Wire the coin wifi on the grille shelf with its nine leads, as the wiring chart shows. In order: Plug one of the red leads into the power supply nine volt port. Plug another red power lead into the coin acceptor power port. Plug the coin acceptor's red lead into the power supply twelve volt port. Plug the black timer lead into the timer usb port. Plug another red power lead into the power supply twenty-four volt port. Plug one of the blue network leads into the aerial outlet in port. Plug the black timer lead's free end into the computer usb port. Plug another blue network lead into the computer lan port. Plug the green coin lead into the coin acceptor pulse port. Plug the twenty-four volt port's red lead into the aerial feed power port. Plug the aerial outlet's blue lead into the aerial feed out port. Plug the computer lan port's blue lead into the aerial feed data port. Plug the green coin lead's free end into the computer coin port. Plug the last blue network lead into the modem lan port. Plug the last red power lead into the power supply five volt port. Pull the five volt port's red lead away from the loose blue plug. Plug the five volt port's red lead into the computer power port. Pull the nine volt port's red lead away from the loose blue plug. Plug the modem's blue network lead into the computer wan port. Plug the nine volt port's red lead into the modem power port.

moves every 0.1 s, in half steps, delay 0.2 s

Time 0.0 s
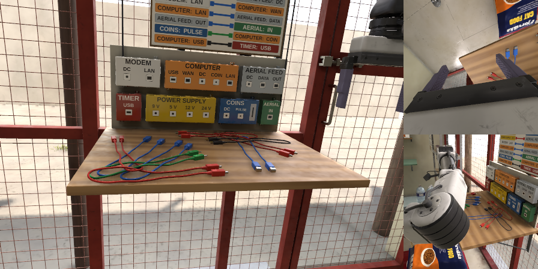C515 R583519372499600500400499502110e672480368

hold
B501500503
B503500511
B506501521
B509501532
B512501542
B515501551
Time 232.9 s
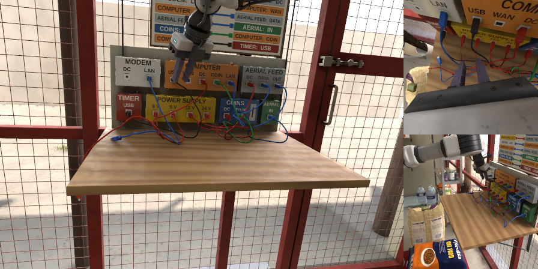C515 R482516440472589536578499563024e587449395

R397528437488438481500
R397528440491436481500
R398532444495430483500
R405536448498424486500
R427542458502418493500
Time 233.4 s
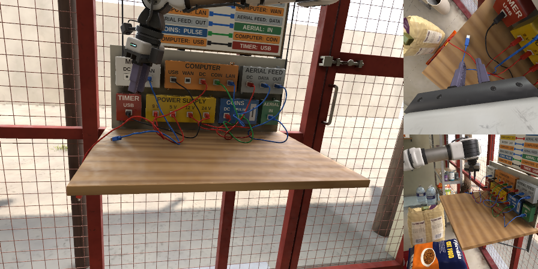C515 R454524422478597506529500596024e559457400

R449546468501418501500
R467562479501434504500
R477576486500456506500
R483570491500478503500
R490548495
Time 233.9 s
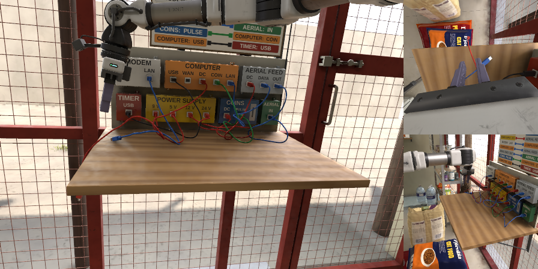C515 R438537413482598492462500593024e537469397

R496522498
hold
R500500500
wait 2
R499516499
R494534497
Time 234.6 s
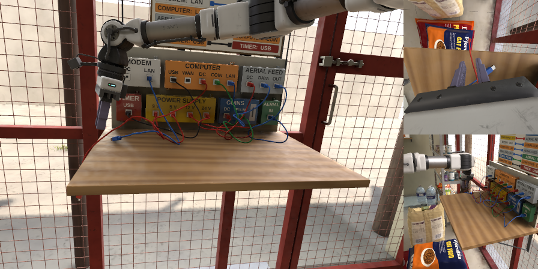C515 R436546412482598491457500590024e534475396

R492546497
R492544497
R492538494
R494528497
R499516499
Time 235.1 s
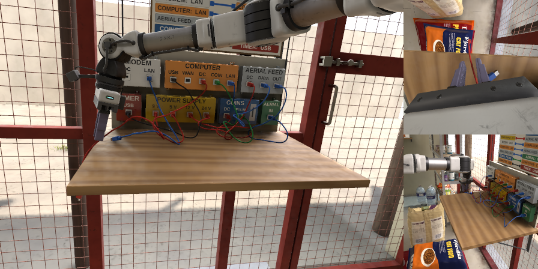C515 R435555411482598491457500590024e532480395

hold
hold
hold
hold
R500500500500500500476
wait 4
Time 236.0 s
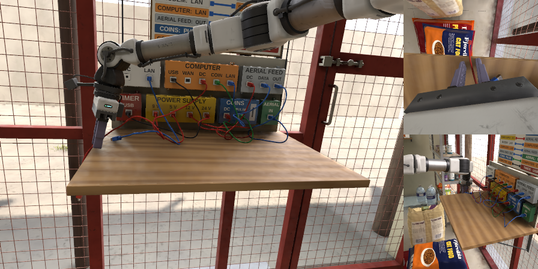C515 R434559410482598491457500590024e531482394

hold
hold
hold
hold
hold
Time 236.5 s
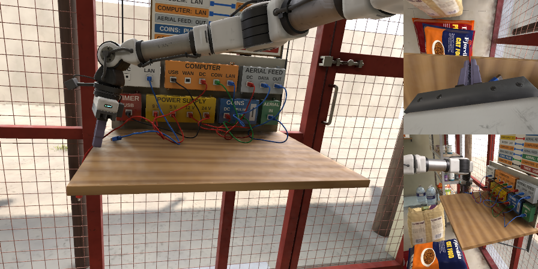C515 R434559410482598491457500590003e531482394

R500478497500500503500
R500456494500502503500
R502436493500504503500
R502426490497506503500
R502422490497506503500
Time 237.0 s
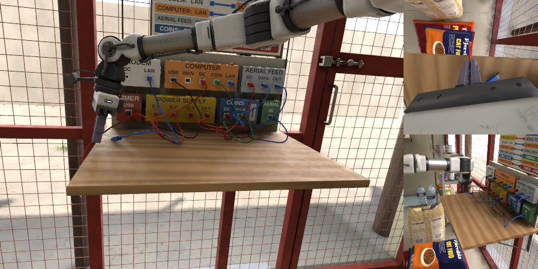C515 R434554410480598491458499591003e533480395

R503422489497506503500
R506422486498508504500
R514428482497512506500
R527446470495518510500
R545466460495526512500
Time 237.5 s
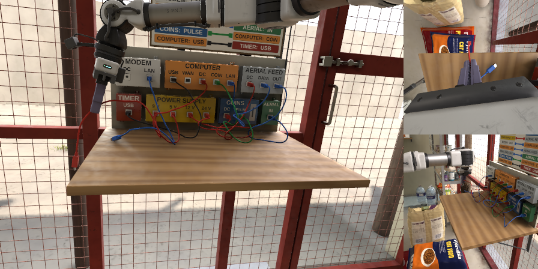C515 R435534407477597491463499593003e538469397

R555484453495530515500
R558496451495530515500
R561510451496530514500
R562518455496528514500
R564528464498526513500e578514497
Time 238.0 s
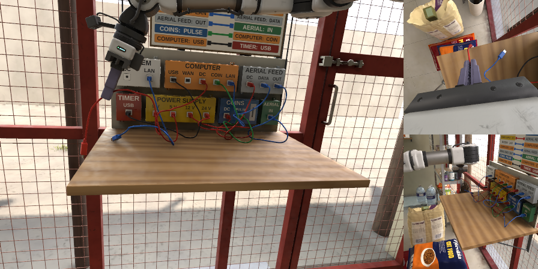C515 R447526396464593496486499599003e559463400

R562536471499524511500e570518494
R561542475500522508500
R561544478500522508500
R561546478500522508500
R561548478501520507500
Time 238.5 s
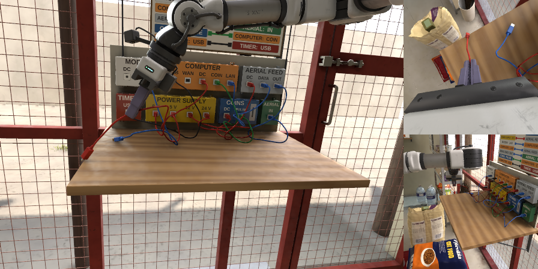C515 R464534387454588506511499599003e579465399

R559546479501518507500
R559542482500516506500
R556538484501512504500
R552536486501508504500
R550534487501508504500
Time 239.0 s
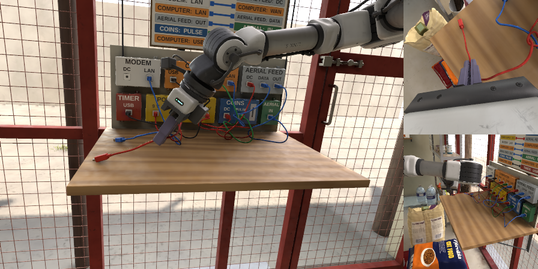C515 R481547382449585515529500596003e597477394

R550534487501506504500e554528465
R546530488503504503500e550522466
R537524491501504501500e538518471
R520514493501504501500e521512484
Re509506495
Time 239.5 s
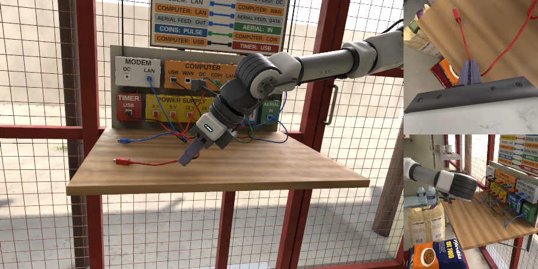C515 R495556378447582520535500594003e612485385

hold
hold
hold
hold
hold
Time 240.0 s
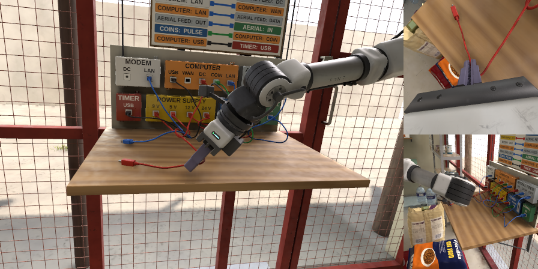C515 R497558378446582521536499593003e614487383

hold
R501500499499500499540
R501500499499500499540
R500500497500500500540
R500498497499500501540
R500498497499500501540
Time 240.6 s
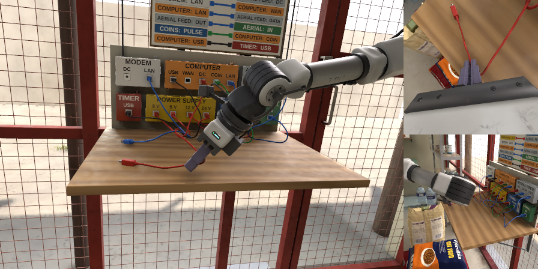C515 R497558378447582521536499593003e614487383

R501500499500502500540
R500500500499502499535
hold
hold
R500500500
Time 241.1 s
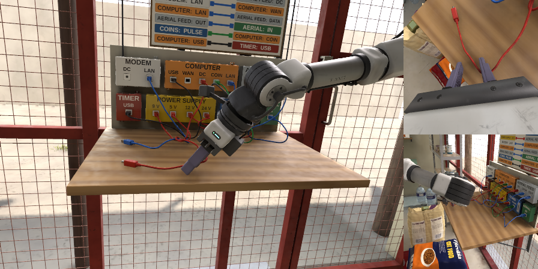C515 R497557378447582521537500593044e615487383

R501496499
R504478499
R504458502501500501500
R483440523503506503500
R456432550503512506500e469472525
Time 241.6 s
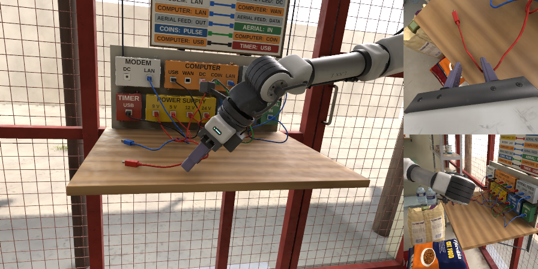C515 R498554378447582521537500593044e615486383

R429444567504516507500e439486539
R410462576504520507500e418512544
R395480578504522510500e403532542
R395496578505524512500e402538535
R412514582507524510500
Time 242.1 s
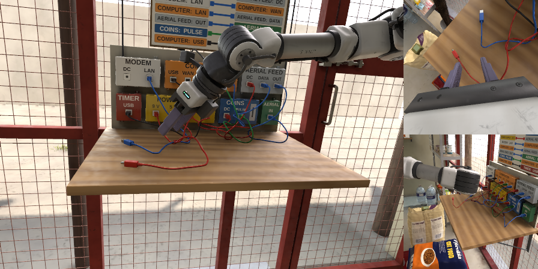C515 R481540393445578531549500587044e604481390

R434526582508524509500
R460530569507518507500
R482526549505512506500
R494516527
hold
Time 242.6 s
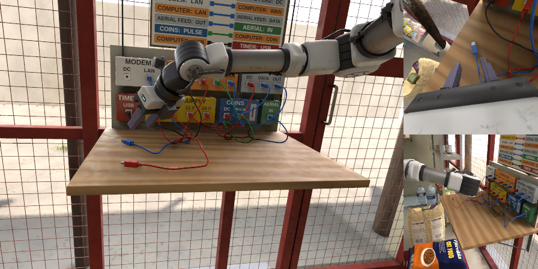C515 R462545413447572545565500576044e584492396

hold
hold
hold
R490508509500500500484
R476518521500498500500
R464530532500494500500e467502505
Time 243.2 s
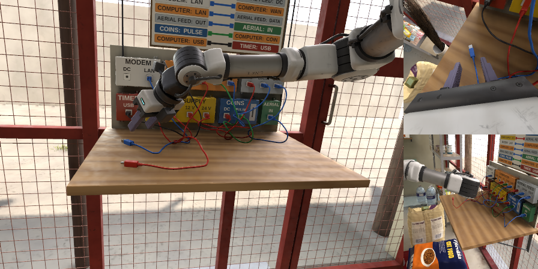C515 R462546415447571546566500575044e583494395

R460538539500494500500e462504505
R467542532500496500500e466512501
R479542519500496500500
R490532509
R497522503
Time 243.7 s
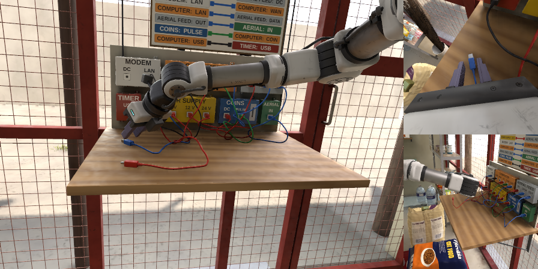C515 R453555423445571544563500578028e575496396

R500514500
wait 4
R500504500
R500506500
hold
hold
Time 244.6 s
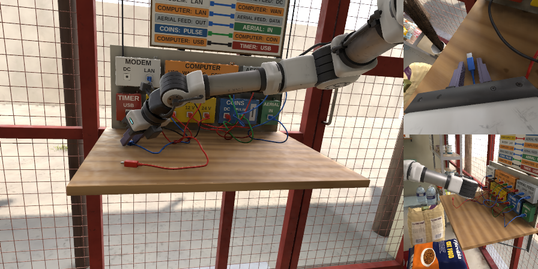C515 R452559424445571544562500578028e573499395

R499504501500500500472
R497500503
hold
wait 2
R499496499
R500480500
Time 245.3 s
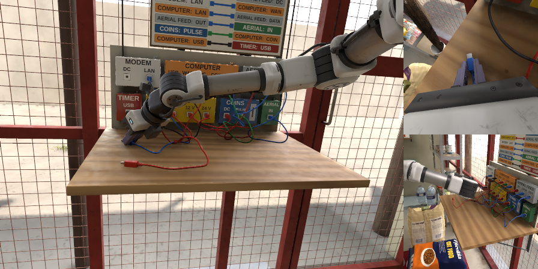C515 R452559425445571544562500578014e573499395

R501458501500502500500
R503430503500504500500e504456513
R503406503500506500500e503440516
R504390504500512500500
R507382507500516500500
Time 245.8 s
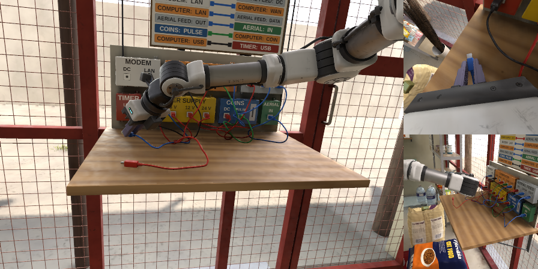C515 R452551425445570545563500577014e574494397

R516382512500518500500
R529386520500522500500e508438506
R552404537500526500500e528442501
R577428552500528500500
R595458563501530501500
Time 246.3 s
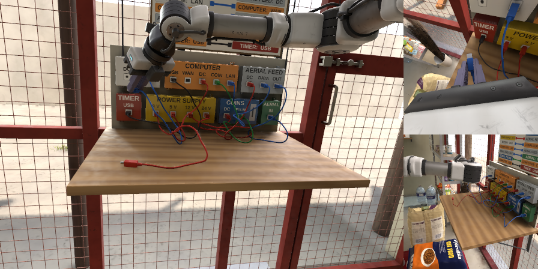C515 R456520427452570553574500567014e575478400

R604482568503530500500
R608496569503534500500
R604502568500536500500e546496485
R576512561500540500500e514500495
R544524552503540500500e486508505
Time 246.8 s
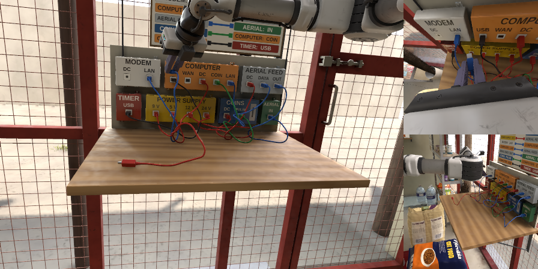C515 R481509443469569565590500544014e590473397

R515534538501526499500
R500528530
R498516515500502500500
hold
hold
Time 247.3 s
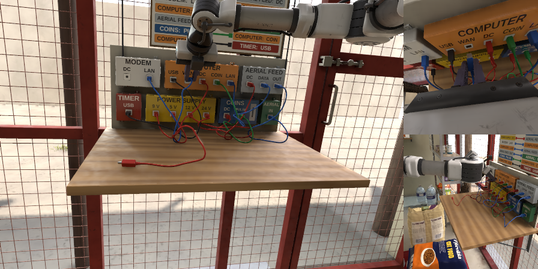C515 R492515456487569572598500519014e589475397

hold
hold
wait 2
R498500513
R496500522
R496500522
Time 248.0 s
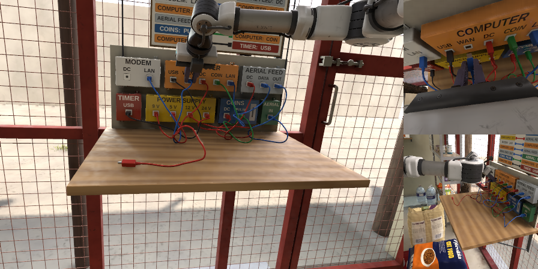C515 R492515457487568572598500518014e589475397

R495500518
R496500520
R496500520
hold
R498498507
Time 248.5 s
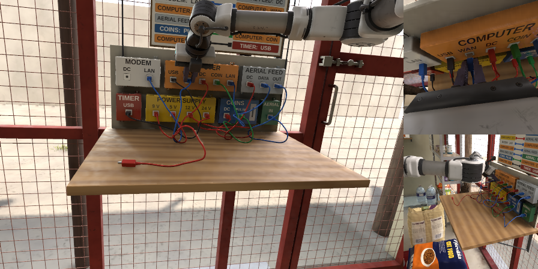C515 R491516462487569572598500518014e587475398

hold
hold
R498498510
R498498515
R498498518
R498500521
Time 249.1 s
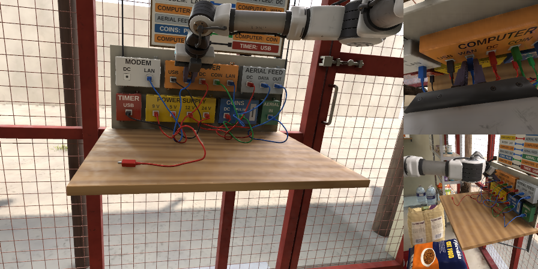C515 R491516463487569571598500518014e586475398

R498500515
hold
hold
R500498506
R501498499
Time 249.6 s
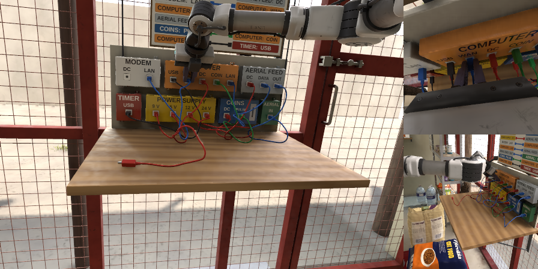C515 R490516464487570571598500518014e585475398

R500498497
hold
R501498499
hold
R501498499500500500530
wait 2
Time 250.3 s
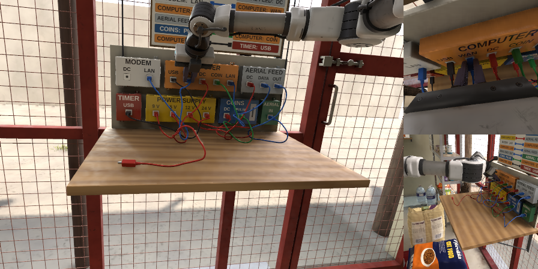C515 R490516464487569571598500518014e586476398

hold
hold
hold
hold
hold
R500498497
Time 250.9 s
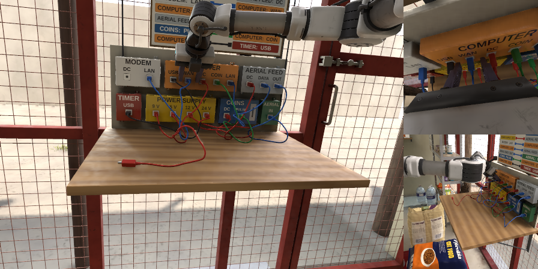C515 R491515464487569572598500518044e586476398

R502486487
R504470478500496500500
R500462465500478500500
R495468453500458500500
R485500433500440500500
R475530412500430500500e568518471
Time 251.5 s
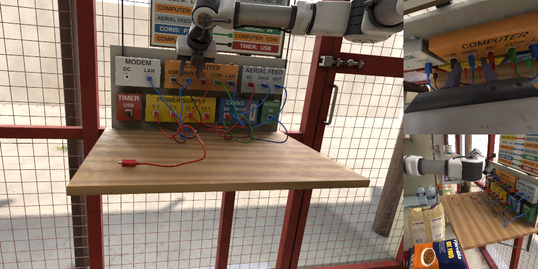C515 R491510459482569570597500525044e590473397

R471548399500434500500e557522473
R472554391500444500500e542524478
R473560387499452499500e531528483
R475558388497454500500e522524486
R475556388497454500500e515520489
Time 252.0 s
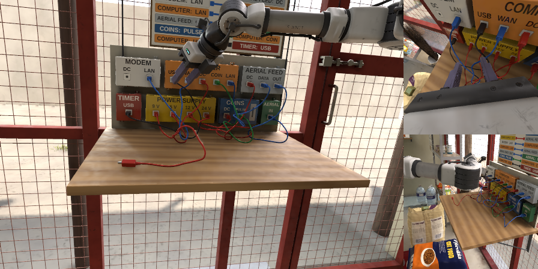C515 R485518436448569550569499573044e605477390

R476556390500454500500e507516493
R477560388500454500500e503510497
R479560393499454499500e494506503
R481556399499456499500e485500508
R483550410499460499500e481496512
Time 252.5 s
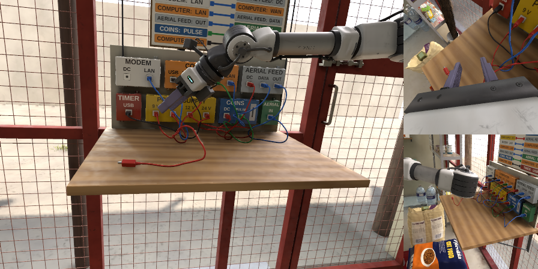C515 R479534406432570523532499595044e609482388

R489538434500470500500
R492524456500478500500
R497512479
hold
R500500500
